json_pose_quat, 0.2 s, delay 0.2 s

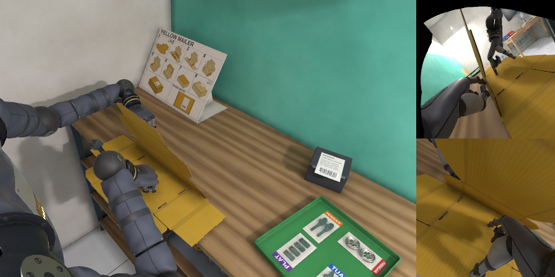R 373 136 836, -7 17 -98, 99 9 -6, 72, tips 15 -12 123, 16 106 124, 6 44 75, -10 41 67, -22 39 59. L 497 319 849, -4 -46 -89, 7 88 -46, 0, tips 33 -78 94, 29 -111 121, 5 -40 64, -10 -38 59, -22 -38 54. Base. Camera 133 -424 1501, 53 59 -61, 77 -64 6
{"right": {"position": [0.373, 0.136, 0.836], "rotation": [0.085, -0.674, -0.733, -0.039], "gripper": 0.072, "thumb": [0.015, -0.012, 0.123], "index": [0.016, 0.106, 0.124], "middle": [0.006, 0.044, 0.075], "ring": [-0.010, 0.041, 0.067], "little": [-0.022, 0.039, 0.059]}, "left": {"position": [0.497, 0.319, 0.849], "rotation": [0.009, -0.041, -0.970, 0.239], "gripper": 0.000, "thumb": [0.033, -0.078, 0.094], "index": [0.029, -0.111, 0.121], "middle": [0.005, -0.040, 0.064], "ring": [-0.010, -0.038, 0.059], "little": [-0.022, -0.038, 0.054]}, "base": [0.000, 0.000, 0.000]}

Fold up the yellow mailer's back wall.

{"right": {"position": [0.375, 0.134, 0.825], "rotation": [0.095, -0.676, -0.730, -0.021], "index": [0.015, 0.106, 0.124], "ring": [-0.010, 0.041, 0.066], "little": [-0.021, 0.039, 0.059]}, "left": {"position": [0.511, 0.353, 0.851], "rotation": [0.005, -0.025, -0.986, 0.166], "index": [0.032, -0.112, 0.120]}}
